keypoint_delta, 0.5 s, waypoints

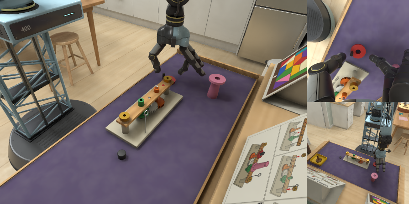R 80 406 671, 0 100 1, 100 0 -7, 66, tips 0 -46 176, 30 124 158, 0 43 178, -30 122 159. Camera 1277, 3 65 76, 100 -4 0

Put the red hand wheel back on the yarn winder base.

R500536500507501498498500499t500500500i500501498m500501500r500504496
